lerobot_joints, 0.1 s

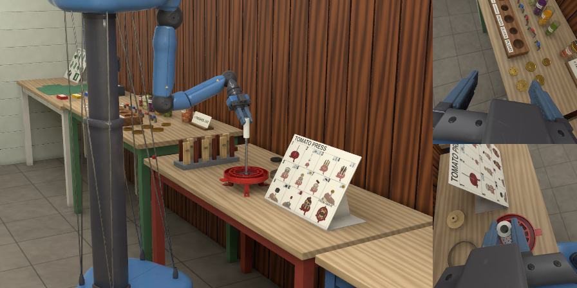R joints 33 -12 124 -44 -101 70, 239 -501 1067, -30 -61 -73, -90 44 0, 23. L joints 38 8 129 0 -95 0, 460 512 1196, 53 41 -74, 62 -79 0, 94. Torso joints 845. Base. Camera -2117 -1969 1673, 80 55 -25, 57 -82 0
{"right_j1.pos": 33.4, "right_j2.pos": -11.9, "right_j3.pos": 123.6, "right_j4.pos": -43.5, "right_j5.pos": -101.0, "right_j6.pos": 70.2, "right_grip.pos": 25, "left_j1.pos": 37.9, "left_j2.pos": 8.1, "left_j3.pos": 128.6, "left_j4.pos": -0.1, "left_j5.pos": -94.8, "left_j6.pos": 0.0, "left_grip.pos": 100, "t1.pos": 845.0, "forward.pos": 0.0, "left.pos": 0.0, "turn_left.pos": 0.0}

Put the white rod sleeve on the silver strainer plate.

{"right_j1.pos": 33.5, "right_j2.pos": -12.6, "right_j3.pos": 121.2, "right_j4.pos": -42.9, "right_j5.pos": -98.7, "right_j6.pos": 72.3, "right_grip.pos": 0, "left_j1.pos": 37.9, "left_j2.pos": 8.2, "left_j3.pos": 128.6, "left_j4.pos": -0.1, "left_j5.pos": -94.8, "left_j6.pos": -0.1, "left_grip.pos": 100, "t1.pos": 845.0, "forward.pos": 0.0, "left.pos": 0.0, "turn_left.pos": 0.0}
